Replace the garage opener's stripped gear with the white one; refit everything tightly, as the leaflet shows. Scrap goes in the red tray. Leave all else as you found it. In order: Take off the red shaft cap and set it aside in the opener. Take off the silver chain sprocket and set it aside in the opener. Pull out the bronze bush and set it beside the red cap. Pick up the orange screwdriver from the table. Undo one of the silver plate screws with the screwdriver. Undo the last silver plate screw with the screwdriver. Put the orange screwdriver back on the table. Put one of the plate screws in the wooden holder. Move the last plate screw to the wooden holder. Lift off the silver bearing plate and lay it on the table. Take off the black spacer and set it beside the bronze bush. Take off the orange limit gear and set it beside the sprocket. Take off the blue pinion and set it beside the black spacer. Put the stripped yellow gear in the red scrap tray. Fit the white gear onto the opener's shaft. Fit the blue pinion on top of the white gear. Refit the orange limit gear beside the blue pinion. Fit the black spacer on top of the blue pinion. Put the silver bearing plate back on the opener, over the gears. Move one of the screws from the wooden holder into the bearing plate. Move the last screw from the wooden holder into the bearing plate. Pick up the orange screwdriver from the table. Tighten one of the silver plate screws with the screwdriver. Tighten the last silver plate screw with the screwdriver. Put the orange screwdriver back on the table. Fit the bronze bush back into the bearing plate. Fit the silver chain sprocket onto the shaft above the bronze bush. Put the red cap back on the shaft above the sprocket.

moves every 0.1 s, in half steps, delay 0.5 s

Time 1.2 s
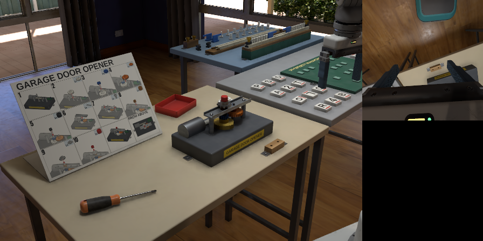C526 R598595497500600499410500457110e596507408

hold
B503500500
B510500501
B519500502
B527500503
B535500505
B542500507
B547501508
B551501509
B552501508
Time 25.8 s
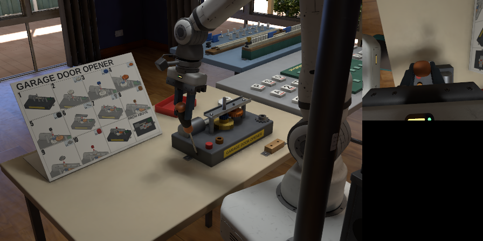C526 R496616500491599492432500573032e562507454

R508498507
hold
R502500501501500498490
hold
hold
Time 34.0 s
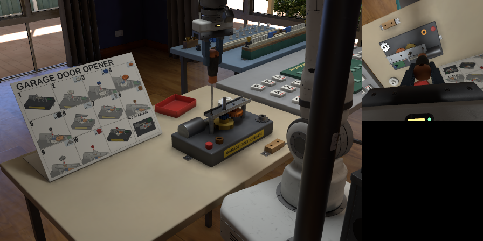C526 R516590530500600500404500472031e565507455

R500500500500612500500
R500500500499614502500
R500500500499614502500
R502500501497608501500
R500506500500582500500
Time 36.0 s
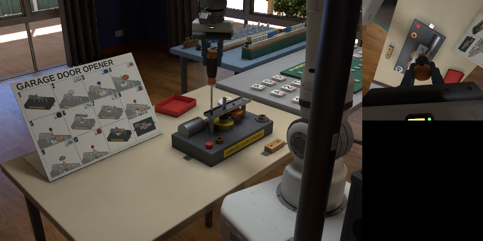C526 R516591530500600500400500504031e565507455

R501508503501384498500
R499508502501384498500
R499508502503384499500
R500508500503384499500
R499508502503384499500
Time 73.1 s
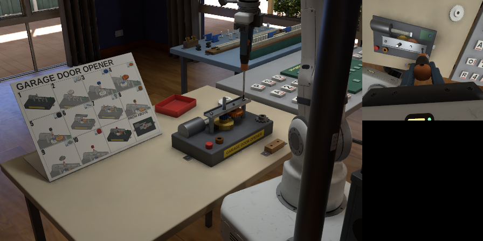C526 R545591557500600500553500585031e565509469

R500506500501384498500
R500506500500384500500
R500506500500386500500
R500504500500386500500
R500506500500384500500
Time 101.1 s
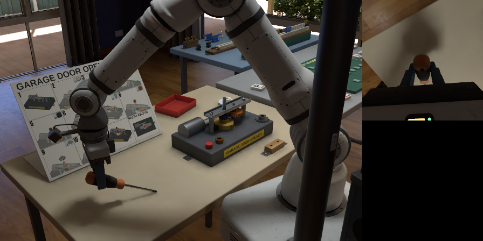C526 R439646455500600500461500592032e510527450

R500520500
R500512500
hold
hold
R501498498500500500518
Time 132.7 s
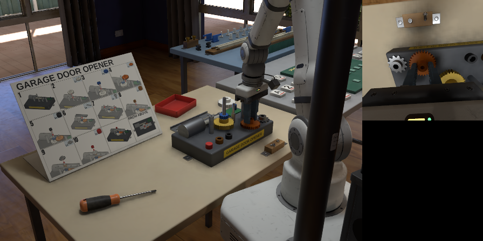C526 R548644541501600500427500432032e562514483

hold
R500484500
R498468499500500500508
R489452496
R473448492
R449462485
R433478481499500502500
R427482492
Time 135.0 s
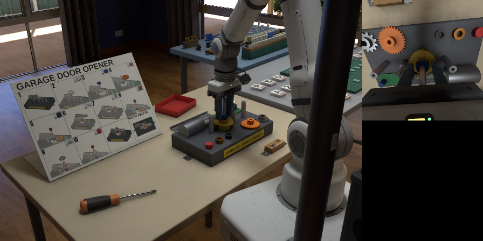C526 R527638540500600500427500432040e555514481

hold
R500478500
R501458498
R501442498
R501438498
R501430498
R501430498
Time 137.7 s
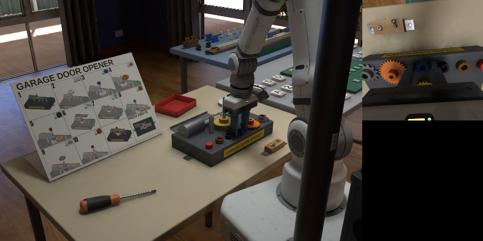C526 R538647528500600500427500432040e558512478

R487444511
R474452527
R462466540
R457480545
R462488540
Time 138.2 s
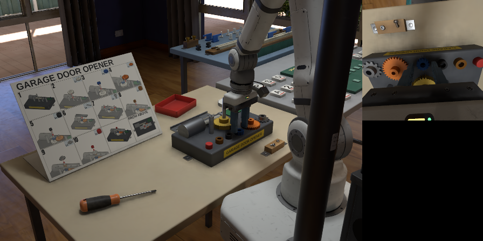C526 R538641529500600500427500432042e560511473

R476510528
R486534517
R493542508
R497536501
R501520498
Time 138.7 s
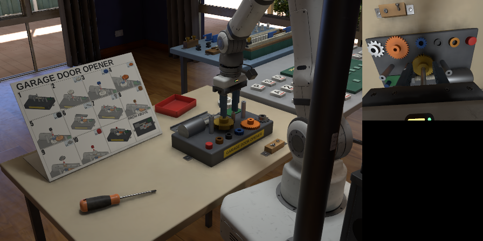C526 R529633538500600499427500432044e557512475

hold
hold
R500500500500500500478
hold
hold
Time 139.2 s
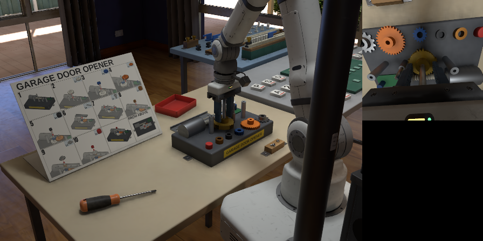C526 R527641540500600499427500432044e554514482

hold
hold
hold
hold
hold
R500478500
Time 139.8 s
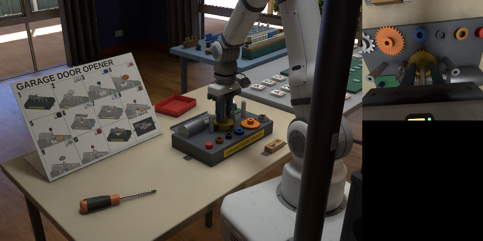C526 R527641540500600499427500432031e554514482

R500456500
R500436500
R501414498
R501412498
R501418498
R501426498
R501426498
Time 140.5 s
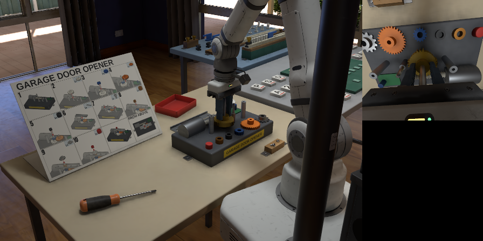C526 R527636540500600499427500432031e556513479

R501426498
R500428500
R493448508
R485488524
R471512548
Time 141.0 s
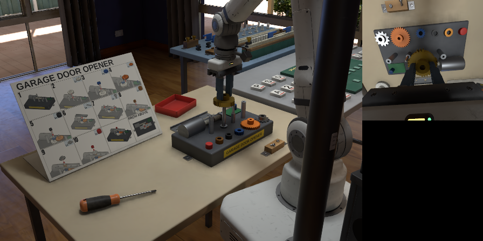C526 R527618540500600500427500432031e560509469

R459524566
R450534578
R448540581
R448542581
R448544581
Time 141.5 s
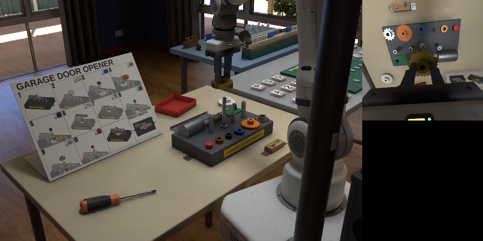C526 R523608546500600500427500432031e560510470

R448544581
R449544584
R449542584
R450542582
R448542581
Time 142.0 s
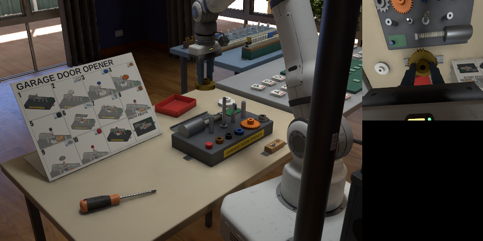C526 R510618567500600499427500432031e548520492

R448544581
R449546579
R455548573
R465544554
R479538534
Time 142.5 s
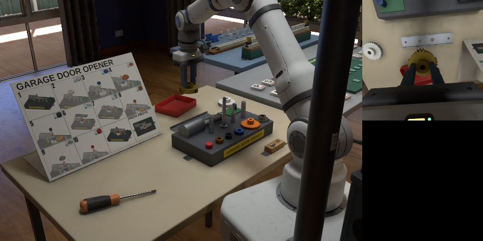C526 R496630589500600499427500432031e536539512

R490520515
hold
hold
hold
R500518500
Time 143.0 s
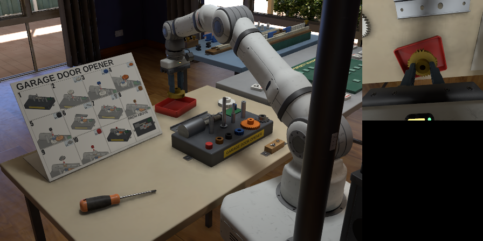C526 R486642606500600499427500432031e528561526

R500534500
R500544500
R500540500
R500532500
R500522500500500500513
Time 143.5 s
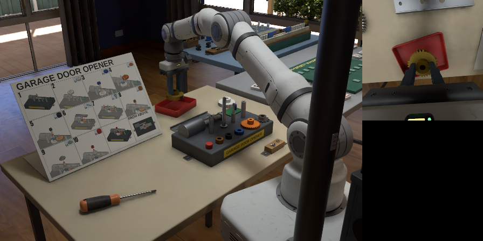C526 R486644606500600500427500432031e528563527

R500510500
hold
hold
hold
hold
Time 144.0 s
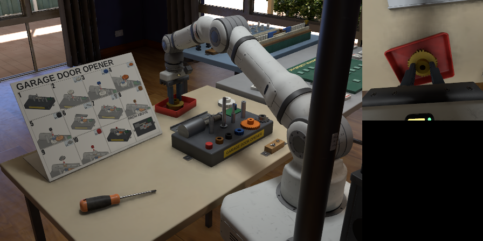C526 R486654606500600499427500432031e527567528

R501478498
R503458499
R515450502
R534460505
R563476510
R588494514
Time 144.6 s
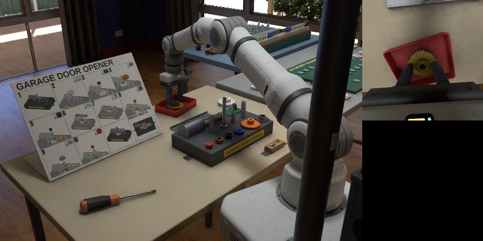C526 R486653606500600499427500432044e527566528

R602502518
R605506517
R605506517
R605506517
R605506517
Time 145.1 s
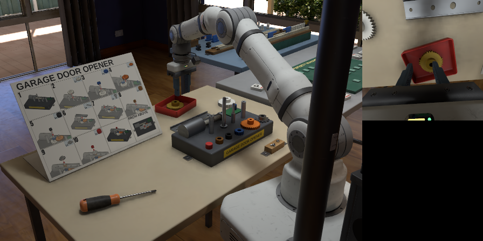C526 R498645608500600500427500432044e534558527

R599508516
R573516513
R544522506
R520516502501500498500
hold
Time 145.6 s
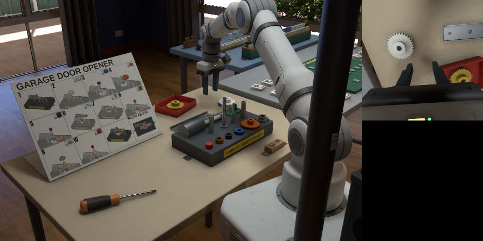C526 R526646613500600499427499432044e549553529

R500498500
hold
R500502500
R501520498
R500536496
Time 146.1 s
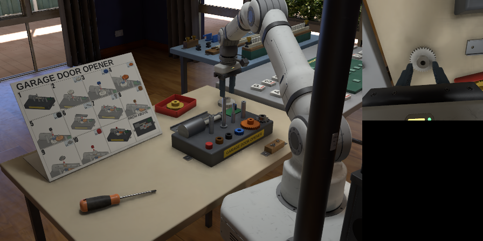C526 R537650614500600500427500432044e554554531

R499528497
hold
R500500500
R500500500500500500477
hold
hold
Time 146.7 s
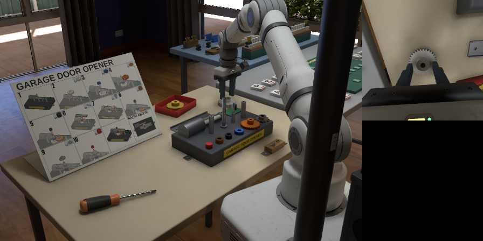C526 R537655614500600500427500432044e553556532

hold
hold
hold
hold
hold
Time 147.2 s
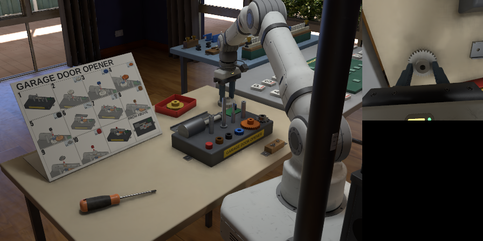C526 R537655614500600500427500432040e553556532

R501488498
R500474496
R498454478
R495442456
R489438430
R486444410
R484448402
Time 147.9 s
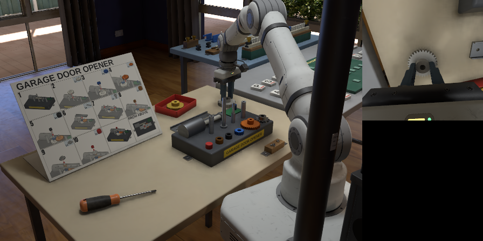C526 R537654614500600500427500432030e554554531

R487448399
R489446400
R491444401
R491442401
R491444401
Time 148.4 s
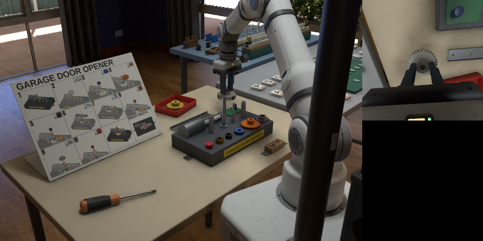C526 R535639598500600500427500432030e554535515

R489446400
R486452398
R483458399
R483466403
R484482425
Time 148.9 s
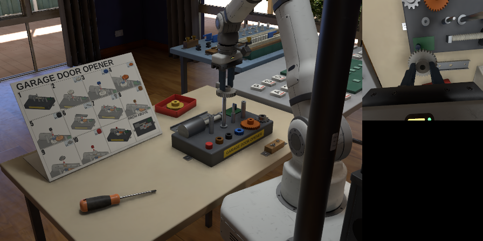C526 R532625571500600500427501432030e556518491

R490500451499500502500
R495506477
hold
hold
hold
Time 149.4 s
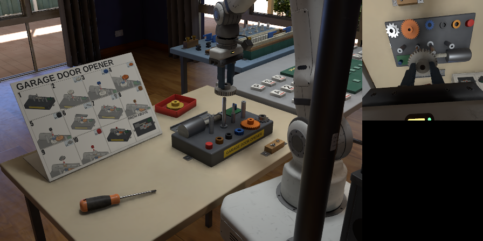C526 R528614545501600501427501432030e561509469

hold
hold
R500504500
R500508500
R500512500
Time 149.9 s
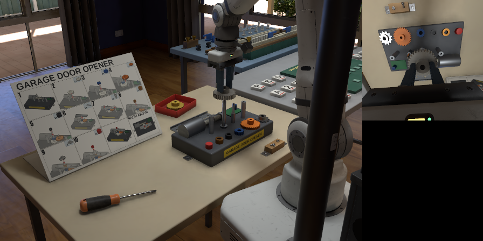C526 R527615540500600500427500432030e561509467

R500516500
R500526500
R500540500
R499556502
R499568502
R500572500
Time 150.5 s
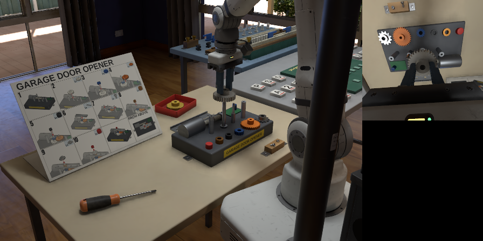C526 R527617540500600500427500432030e561509468

R500570500
R500568500
R500562500
R500550500
R500538500
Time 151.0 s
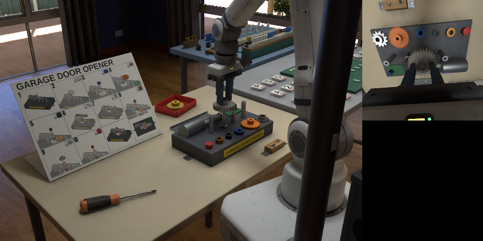C526 R527628540500600500427500432030e558511474

R500526500
hold
hold
hold
R500524500
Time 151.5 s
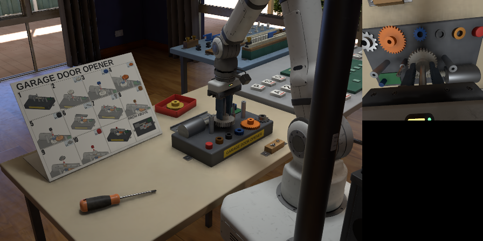C526 R527639540500600500427500432030e554514481

R500534500
R500532500
hold
hold
R500512500
R500502500498500499515
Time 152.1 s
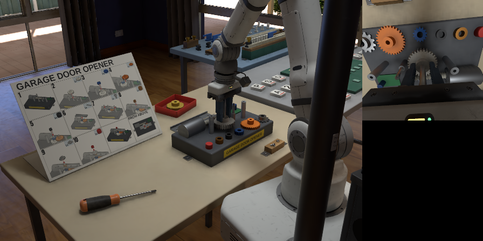C526 R527641540500600500427500432030e554515483

R500500500
hold
hold
R500496500
R500482500
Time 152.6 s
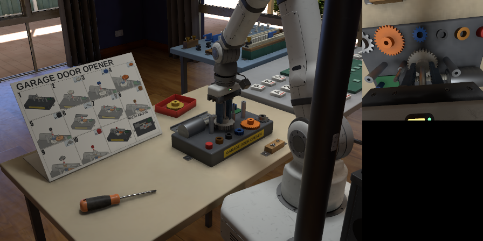C526 R527642540500600500427500432029e554515483

R503468499500500500496
R506462494
R511466488
R523484476
R534506464
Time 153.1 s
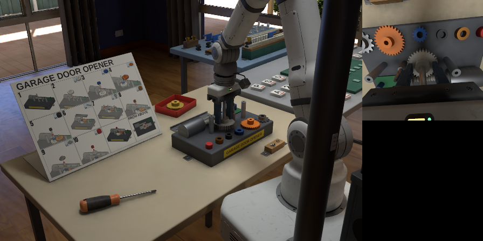C526 R527641540500600500427500432044e554514482

R540520456
R541524454
R531526465
R518526480
R506520494
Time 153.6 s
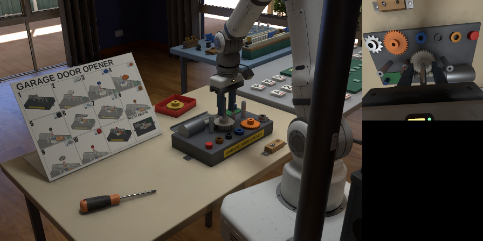C526 R530634537500600500427500432040e558511474

hold
R500500500
hold
R500502500
R500510500
